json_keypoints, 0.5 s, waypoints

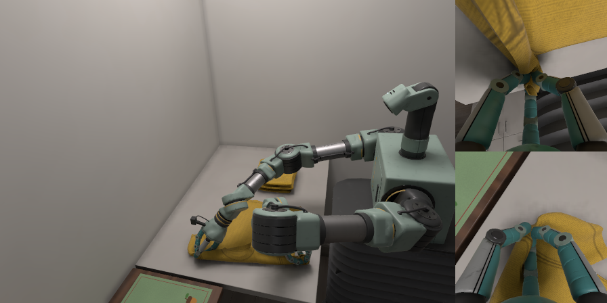R 672 189 24, 55 35 -76, 11 -93 -35, 1, tips 0 -8 148, 1 7 146, -9 4 148. L 314 131 23, -33 -15 -93, 34 -94 3, 0, tips 0 8 147, 6 -5 148, -6 -5 148. Base. Camera 242 904 871, 31 -82 -48, -95 -31 -10
{"right": {"points": [605.6, 147.2, 115.1, 670.5, 198.8, 27.7, 672.7, 179.5, 20.5], "thumb": [0.0, -8.5, 147.6], "index": [0.7, 6.9, 145.6], "middle": [-8.7, 3.9, 147.7]}, "left": {"points": [353.6, 149.4, 134.8, 317.6, 121.6, 23.3, 310.8, 140.4, 22.7], "thumb": [0.0, 7.8, 147.4], "index": [5.9, -4.9, 148.0], "middle": [-6.4, -5.0, 148.5]}, "base": [0.0, 0.0, 0.000]}

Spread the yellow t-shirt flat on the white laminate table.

{"right": {"points": [606.7, 146.2, 114.3, 669.5, 218.9, 35.1, 676.5, 158.0, 12.0], "thumb": [0.0, 24.0, 124.0], "index": [-29.7, -17.1, 111.7], "middle": [28.8, -16.8, 110.9]}, "left": {"points": [353.2, 150.5, 130.8, 325.4, 99.9, 20.0, 301.5, 165.1, 18.0], "thumb": [0.0, -24.1, 123.6], "index": [-31.9, 18.0, 109.3], "middle": [31.9, 18.5, 109.6]}, "base": [-0.1, 0.1, 0.000]}
